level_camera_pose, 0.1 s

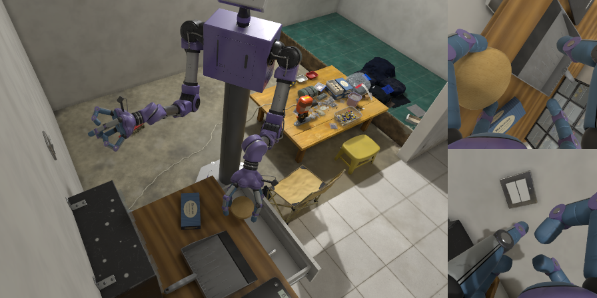R -484 993 925, -79 -10 -60, -38 86 34, 14, tips 0 0 179, 34 0 132, 0 34 132, -34 0 132. L 134 1181 698, -14 78 -61, 56 -45 -70, 136, tips 0 77 179, 79 1 179, -1 -79 179, -77 0 179. Camera 1443, 4 75 66, 100 -5 0
R379748481421490440462586534014t500500500i500500500m500500500r500500500 L534795425486578439556455430136t500500500i500500500m500500500r500500500

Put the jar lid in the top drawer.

R379748481421490440463586534015t500499500m500499500 L546799426493577437563454437122i488494500m507512500
